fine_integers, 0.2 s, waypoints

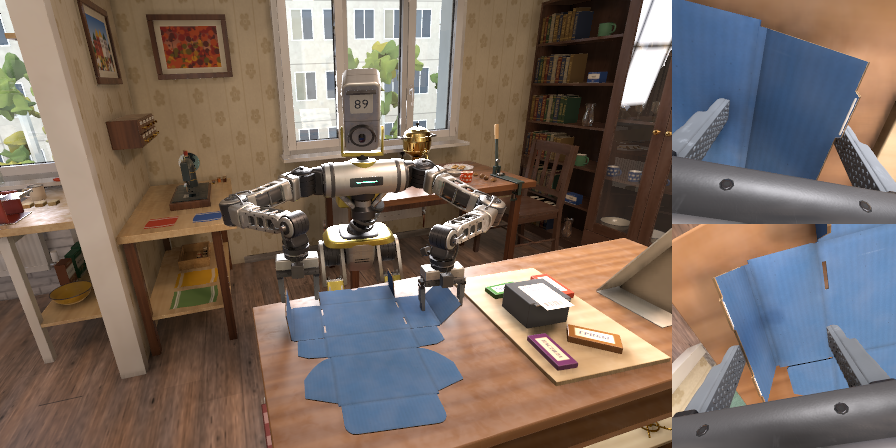R 481 -264 89, 1 0 -100, 1 100 0, 79. L 484 139 16, 1 3 -100, 2 100 3, 100. Base. Camera 1387 -260 636, -93 11 -36, 13 99 -4
48138,-26422,8866,212,31342,-63,7925,48404,13876,1616,247,31325,431,9977,0,0,0

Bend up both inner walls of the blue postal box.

48207,-24652,8520,124,31314,2145,7647,48412,13797,838,168,31388,771,10041,13,-10,-1
